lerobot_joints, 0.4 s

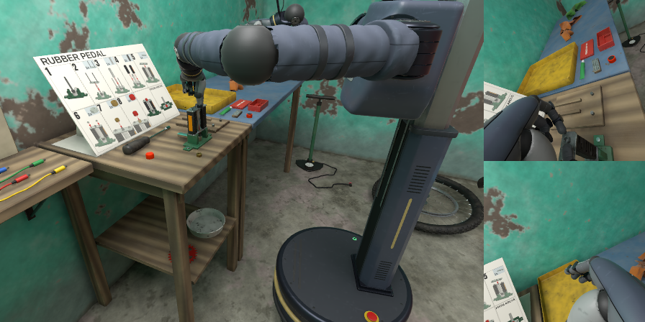R joints 28 53 -1 139 36 -90 103, 512 -287 1089, 65 50 -57, 64 -76 7, 96, tips 15 -12 123, 21 106 124, 4 106 125, -13 107 122, -28 104 102. L joints 90 35 -94 90 107 -47 -26, 568 41 917, 2 -8 -100, -29 95 -8, 8, tips 20 -29 106, 19 -60 108, 7 -45 63, -11 -43 56, -22 -42 51. Torso joints 630. Base. Camera 271 870 1190, 16 -86 -48, -98 -20 3
{"right_j1.pos": 27.7, "right_j2.pos": 52.8, "right_j3.pos": -0.6, "right_j4.pos": 139.4, "right_j5.pos": 35.7, "right_j6.pos": -89.9, "right_j7.pos": 103.2, "right_grip.pos": 100, "right_thumb_x.pos": 14.9, "right_thumb_y.pos": -12.0, "right_thumb_z.pos": 123.1, "right_index_x.pos": 21.1, "right_index_y.pos": 105.7, "right_index_z.pos": 124.2, "right_middle_x.pos": 3.9, "right_middle_y.pos": 106.3, "right_middle_z.pos": 125.3, "right_ring_x.pos": -12.5, "right_ring_y.pos": 106.7, "right_ring_z.pos": 121.6, "right_little_x.pos": -28.2, "right_little_y.pos": 104.4, "right_little_z.pos": 102.2, "left_j1.pos": 89.6, "left_j2.pos": 35.3, "left_j3.pos": -94.1, "left_j4.pos": 89.6, "left_j5.pos": 106.9, "left_j6.pos": -46.9, "left_j7.pos": -26.5, "left_grip.pos": 8, "left_thumb_x.pos": 19.6, "left_thumb_y.pos": -29.4, "left_thumb_z.pos": 105.8, "left_index_x.pos": 19.4, "left_index_y.pos": -59.9, "left_index_z.pos": 107.6, "left_middle_x.pos": 6.5, "left_middle_y.pos": -44.8, "left_middle_z.pos": 63.0, "left_ring_x.pos": -10.6, "left_ring_y.pos": -43.5, "left_ring_z.pos": 56.2, "left_little_x.pos": -22.0, "left_little_y.pos": -42.1, "left_little_z.pos": 50.9, "t1.pos": 629.6, "forward.pos": 0.0, "left.pos": 0.0, "turn_left.pos": 0.0}

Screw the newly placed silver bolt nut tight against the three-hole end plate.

{"right_j1.pos": 28.2, "right_j2.pos": 52.7, "right_j3.pos": -0.9, "right_j4.pos": 139.3, "right_j5.pos": 35.7, "right_j6.pos": -90.1, "right_j7.pos": 103.2, "right_grip.pos": 100, "right_thumb_x.pos": 14.9, "right_thumb_y.pos": -12.0, "right_thumb_z.pos": 123.1, "right_index_x.pos": 21.1, "right_index_y.pos": 105.6, "right_index_z.pos": 124.2, "right_middle_x.pos": 3.9, "right_middle_y.pos": 106.3, "right_middle_z.pos": 125.3, "right_ring_x.pos": -12.6, "right_ring_y.pos": 106.7, "right_ring_z.pos": 121.6, "right_little_x.pos": -28.2, "right_little_y.pos": 104.3, "right_little_z.pos": 102.2, "left_j1.pos": 97.5, "left_j2.pos": 36.7, "left_j3.pos": -103.8, "left_j4.pos": 101.9, "left_j5.pos": 76.4, "left_j6.pos": -40.9, "left_j7.pos": 26.8, "left_grip.pos": 7, "left_thumb_x.pos": 18.6, "left_thumb_y.pos": -30.7, "left_thumb_z.pos": 106.2, "left_index_x.pos": 18.4, "left_index_y.pos": -61.9, "left_index_z.pos": 107.6, "left_middle_x.pos": 6.5, "left_middle_y.pos": -44.8, "left_middle_z.pos": 69.2, "left_ring_x.pos": -10.5, "left_ring_y.pos": -43.1, "left_ring_z.pos": 60.4, "left_little_x.pos": -22.1, "left_little_y.pos": -40.8, "left_little_z.pos": 53.1, "t1.pos": 628.7, "forward.pos": 0.2, "left.pos": -0.1, "turn_left.pos": 0.0}
